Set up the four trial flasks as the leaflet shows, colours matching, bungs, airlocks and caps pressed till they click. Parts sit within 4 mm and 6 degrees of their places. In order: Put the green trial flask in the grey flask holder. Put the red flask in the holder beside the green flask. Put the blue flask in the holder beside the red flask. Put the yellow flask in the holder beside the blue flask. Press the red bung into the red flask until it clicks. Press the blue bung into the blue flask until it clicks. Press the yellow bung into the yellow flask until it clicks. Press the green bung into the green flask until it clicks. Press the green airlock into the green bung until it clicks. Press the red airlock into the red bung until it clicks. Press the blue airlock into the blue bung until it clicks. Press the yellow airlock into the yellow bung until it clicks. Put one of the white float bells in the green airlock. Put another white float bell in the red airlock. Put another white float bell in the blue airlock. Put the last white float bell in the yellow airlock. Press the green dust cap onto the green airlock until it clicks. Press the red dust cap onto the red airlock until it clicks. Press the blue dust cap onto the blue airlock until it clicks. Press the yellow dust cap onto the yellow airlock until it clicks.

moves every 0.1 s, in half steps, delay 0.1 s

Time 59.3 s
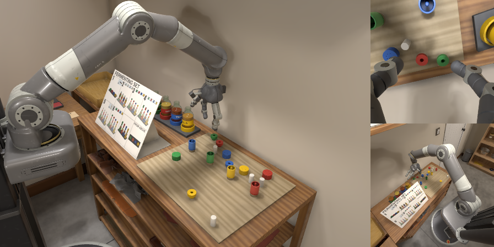C531 R522665537498600504459496591071t500444676i530625657m500539678r470625657e457552476

R514506498500468498500t500511500
R514508500500470498500t500512500
R514508500500470500500t500503499i500499501m500493499r500499501
R516508498500468500500t500512497i500496504m500479494r500494505
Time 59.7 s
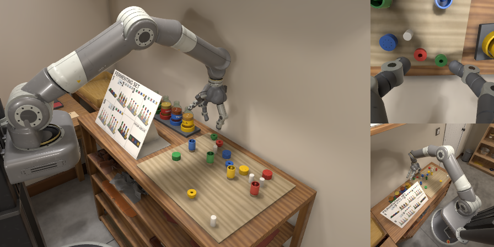C531 R525667536498600503438496578057t500456677i530625657m500536678r470625657e460555476

R516510498500468500500t500503499i500499500m500498499r500499500
R516510500500468500500t500503500i500501499m500507501r500501499
R518512499500468500500
R520518499500470498500i500505496
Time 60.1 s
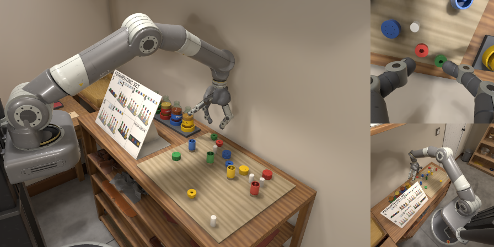C531 R529669536497600502420496560044t500462675i530621660m500529677r470623658e463560476

R522526499500470498500
R522532501500478500500i500502498
R518540499500490500500
R510534500
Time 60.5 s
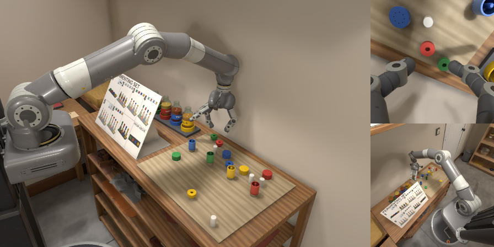C531 R534675536496600502409496541050t500462676i530625657m500535678r470625657e466568477

R504516501
R500502500
hold
hold
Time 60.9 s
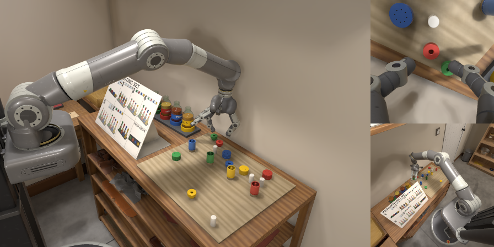C531 R535679536497600502409496540050t500462676i530625657m500535678r470625657e467572477

R498520500
R498542500
R498552500
R500548500
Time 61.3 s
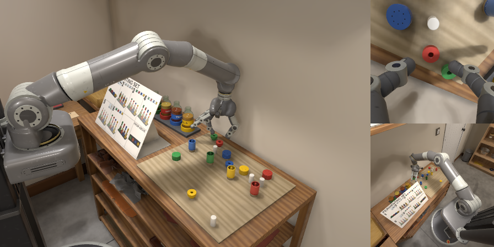C531 R535684536497600502409496540050t500462676i530625657m500535678r470625657e468574478

R500538500
R500528500t500504500m500496500
R500516500t500511500m500489500
R500510500t500511500m500488500
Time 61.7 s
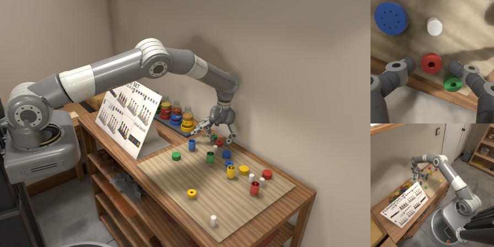C531 R535693536496600502409496540049t500462676i530625657m500535678r470625657e469579479

Rt500512500m500489500
Rt500504499i500499501m500494498r500499501
Rt500514495i500495504m500478491r500495505
Rt500525489i500493506m500461480r500493506
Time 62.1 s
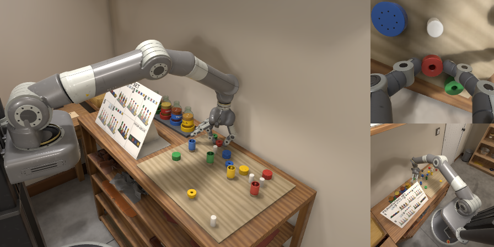C531 R535694536497600502409496540029t500473676i530625657m500525678r470624657e469580479

Rt500532485i500493506m500454474r500493506
Ri500492506r500492506
R500496498t500532485i500492506m500454474r500492506
R500474500i500492506r500492506
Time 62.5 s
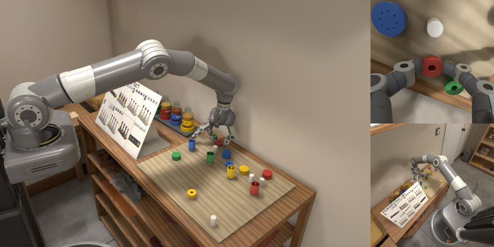C531 R535694536497600502409496540025t500474675i530617663m500523677r470617664e469580479

R498446502i500492505m500453474r500492505
R493420505i500492505r500492505
R489406508i500492504
R481402519i500492504r500494503
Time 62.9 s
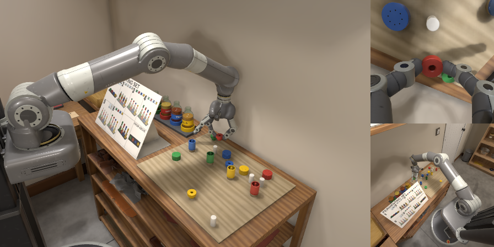C531 R534683537497600502409496541025t500475674i530607670m500523677r470606671e467573478

R467408531498496502500i500493504
R452424547498494502500i500493503r500496502e474460512
R440442560500492500500r500495502
R431462566500490500500
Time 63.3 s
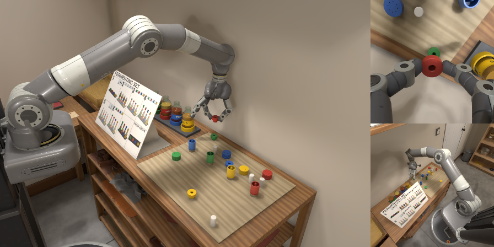C531 R527663543497600502408497538025t500475674i530598675m500523677r470600674e462561479

R428474572500488502500
R426482576500486502500r500497501
R426486574500486500500
R424490571500486500500
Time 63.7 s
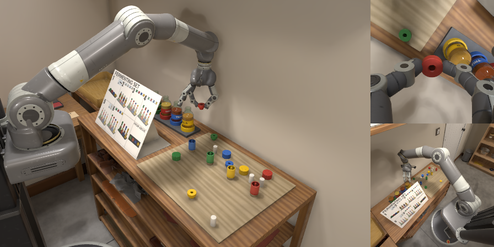C531 R512656559497600501405497530025t500475674i530595676m500523677r470596676e455556485

R424494571500486502500
R426496574500486502500
R426498574500486500500
R426498574500486500500
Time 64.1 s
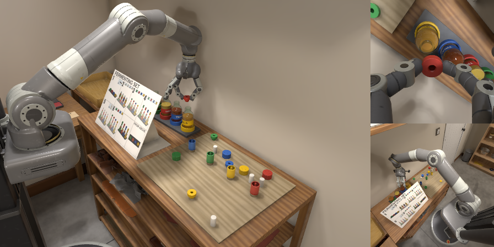C531 R495655575496600501402496519025t500475674i530595676m500523677r470594676e449555494

R426500574500488500500
R426502572500490500500
R431504566502492500500
R446512552502494500500
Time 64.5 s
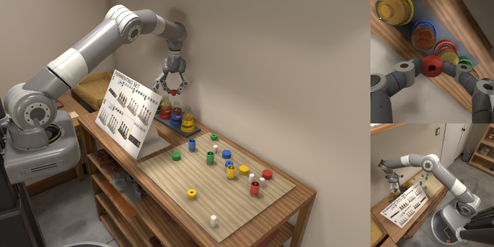C531 R478655592496600500401496510025t500475674i530595676m500523677r470594676e442559505

R466518535
R483512516
R495504503
hold
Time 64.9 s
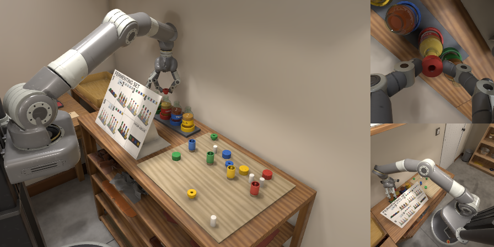C531 R470658601496600500400496507025t500475674i530595676m500522677r470594676e439563511

hold
hold
R500502500
R500508500
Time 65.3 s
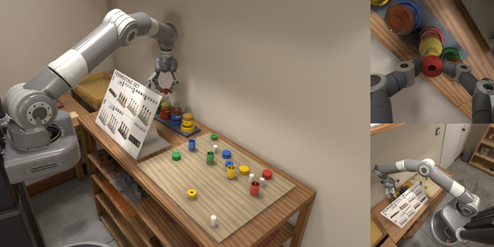C531 R469658601496600500400496507025t500475674i530595676m500522677r470594676e439563511

R500512502
R500510502
R500510500
R500510500
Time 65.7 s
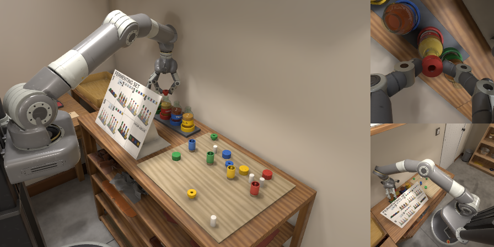C531 R469660601496600500400496507025t500475674i530595676m500522677r470594676e439564511

R500512500
R500512500
R500510498
R500510498
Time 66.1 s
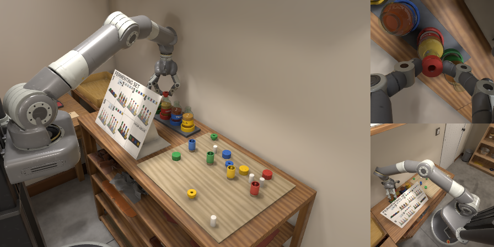C531 R469663601496600500400496507025t500475674i530595676m500522677r470594676e439565512

R500510500
R500510500
R500510500
R500512498
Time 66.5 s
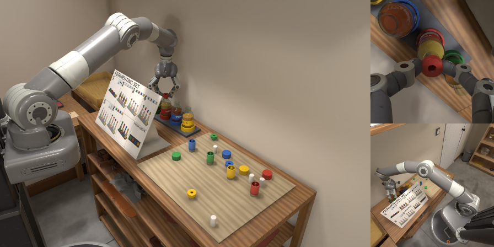C531 R469665601496600500400496507025t500475674i530595676m500523677r470594676e440566512

R500516500
R500520500
R498526498498500500500
R498530498
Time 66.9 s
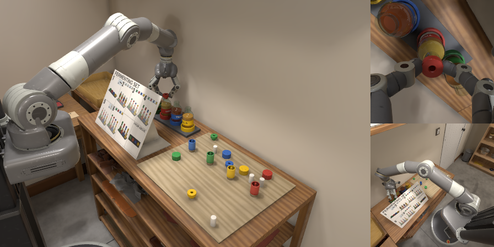C531 R470665601496600501400496507024t500475674i530595676m500523676r470594676e440566512

R502502502500500500500
R500498500
hold
R500500498
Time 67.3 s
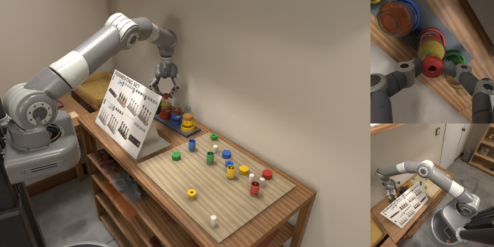C531 R470665601496600501400496507024t500475674i530595676m500523677r470594676e440566512

hold
hold
R500500498498498500500t500523491m500463482
R500498498t500508498m500486496
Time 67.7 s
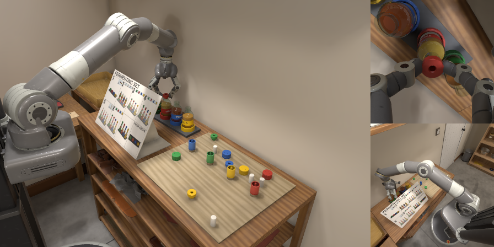C531 R470665601496600501400496507024t500475674i530595676m500523677r470594676e440566512

R500498500t500499500m500501500
Rt500498500m500502500
Rt500497500m500503500
Rt500497500m500503500
Rt500491500i500514493m500509500r500514493
